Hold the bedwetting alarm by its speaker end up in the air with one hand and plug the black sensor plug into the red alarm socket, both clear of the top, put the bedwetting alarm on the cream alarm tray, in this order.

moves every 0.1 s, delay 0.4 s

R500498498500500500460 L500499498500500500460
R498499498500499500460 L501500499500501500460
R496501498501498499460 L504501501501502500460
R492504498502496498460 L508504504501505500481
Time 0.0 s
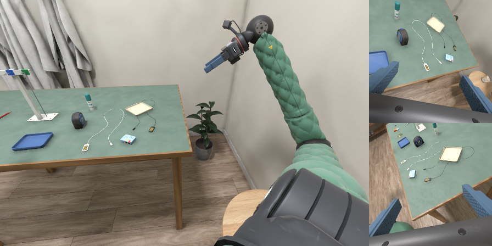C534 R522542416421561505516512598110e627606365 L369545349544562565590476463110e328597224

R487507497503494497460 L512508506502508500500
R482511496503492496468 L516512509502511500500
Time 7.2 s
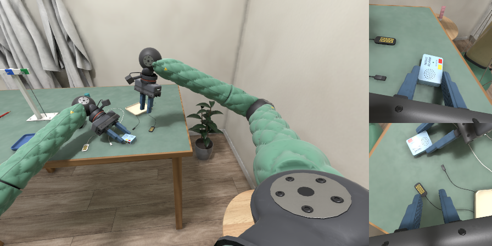C534 R457588409481597488418491556031e582583398 L438608387579554471465500406039e367604282

R497500499501499499500 L488483524507491499500
R494503499502497498500 L485488529508489498500
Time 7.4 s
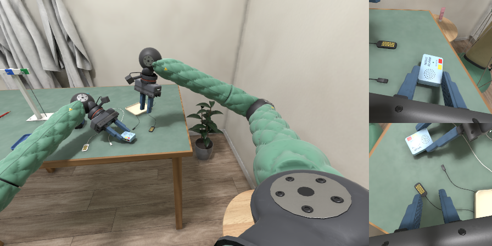C534 R457588409481597488418491556031e582583398 L438604387579554471465500406039e367602283

R491505498503495497500 L483490533510487498500
R486507498504494496500e480497506 L481492536511486498500
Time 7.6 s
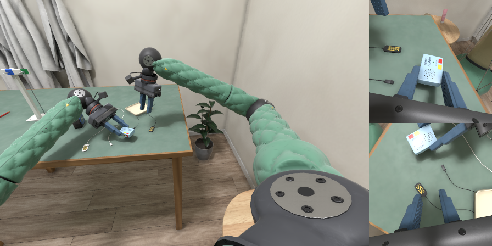C534 R457588409481597488418491556031e582583398 L436598391580555476469504405039e366598284

R482510498505492494500e477490508 L481492537511485498500
R480513499506490493500e476484509 L480492537511485498500
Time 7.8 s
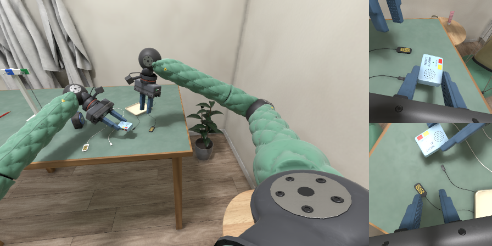C534 R456588410481598488417491556031e581583399 L434596395581555482474508404039e366598284

R479515499506490493500e475488508 L480492537511486498500
R480516499505491494500e475491507 L480491537511486498500
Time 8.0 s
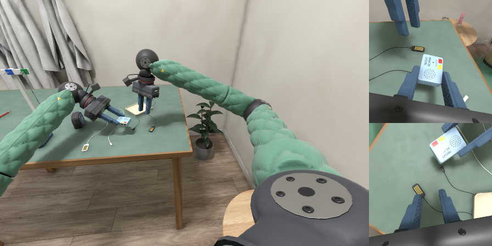C534 R454590409484598490415492552031e577583400 L430594404584555497485516402039e366596285

R484516499504492495500e480493505 L480491537511485499500
R489514499504495497500e486497503 L480491537511485499500
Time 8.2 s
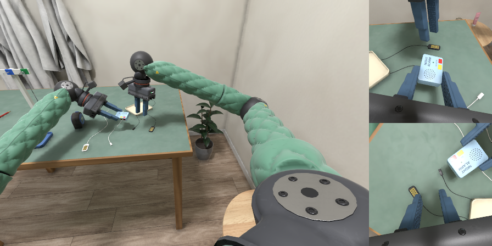C534 R451592409488599492412493548031e575581401 L427593410584553506493522403039e366596285

R494511498503497498500e490503501 L481490536511486498500
R498507498e493506500 L483493529510488498500
